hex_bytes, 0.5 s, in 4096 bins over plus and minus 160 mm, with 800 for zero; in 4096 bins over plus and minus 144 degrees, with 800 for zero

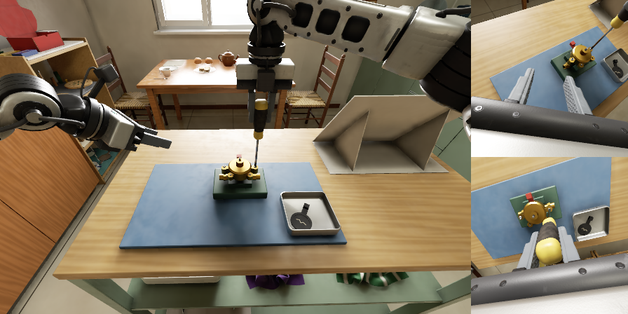R 58 221 409, 0 100 1, 100 0 -1, 29. L -177 253 364, 49 67 55, 75 0 -66, 48. Base. Head -6 40. Camera 478, 0 65 76, 100 0 0

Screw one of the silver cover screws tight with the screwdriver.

8018008017FD800B7FD3F8008008008008008008F2800800800800800
